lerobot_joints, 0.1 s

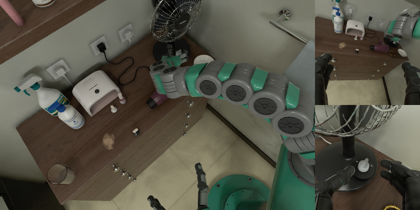R joints -24 18 18 16 94 -26 13, 734 -468 96, 6 -86 -50, -95 -20 23, 48, tips 0 -33 146, 12 32 147, -12 32 147. L joints 16 -5 27 36 -11 6 59, 500 109 329, 66 -56 -50, -50 -82 26, 126, tips 0 75 145, 12 -74 147, -12 -74 147. Camera 497 150 903, 23 -37 -90, -90 -42 -6
{"right_j1.pos": -23.6, "right_j2.pos": 18.0, "right_j3.pos": 17.7, "right_j4.pos": 16.1, "right_j5.pos": 93.9, "right_j6.pos": -25.7, "right_j7.pos": 13.3, "right_grip.pos": 38, "right_thumb_x.pos": 0.0, "right_thumb_y.pos": -32.9, "right_thumb_z.pos": 145.9, "right_index_x.pos": 11.5, "right_index_y.pos": 31.8, "right_index_z.pos": 146.6, "right_middle_x.pos": -11.5, "right_middle_y.pos": 31.8, "right_middle_z.pos": 146.6, "left_j1.pos": 16.0, "left_j2.pos": -5.3, "left_j3.pos": 26.6, "left_j4.pos": 36.0, "left_j5.pos": -10.7, "left_j6.pos": 5.7, "left_j7.pos": 59.0, "left_grip.pos": 100, "left_thumb_x.pos": 0.0, "left_thumb_y.pos": 75.1, "left_thumb_z.pos": 145.4, "left_index_x.pos": 11.5, "left_index_y.pos": -74.1, "left_index_z.pos": 146.5, "left_middle_x.pos": -11.5, "left_middle_y.pos": -74.1, "left_middle_z.pos": 146.5}

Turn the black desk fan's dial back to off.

{"right_j1.pos": -24.1, "right_j2.pos": 18.8, "right_j3.pos": 17.6, "right_j4.pos": 15.3, "right_j5.pos": 94.4, "right_j6.pos": -25.8, "right_j7.pos": 13.5, "right_grip.pos": 38, "right_thumb_x.pos": 0.0, "right_thumb_y.pos": -32.9, "right_thumb_z.pos": 146.0, "right_index_x.pos": 11.5, "right_index_y.pos": 32.4, "right_index_z.pos": 146.9, "right_middle_x.pos": -11.5, "right_middle_y.pos": 32.5, "right_middle_z.pos": 146.9, "left_j1.pos": 15.9, "left_j2.pos": -5.2, "left_j3.pos": 26.6, "left_j4.pos": 35.9, "left_j5.pos": -10.7, "left_j6.pos": 5.8, "left_j7.pos": 58.9, "left_grip.pos": 100, "left_thumb_x.pos": 0.0, "left_thumb_y.pos": 75.1, "left_thumb_z.pos": 145.4, "left_index_x.pos": 11.5, "left_index_y.pos": -74.1, "left_index_z.pos": 146.5, "left_middle_x.pos": -11.5, "left_middle_y.pos": -74.1, "left_middle_z.pos": 146.5}
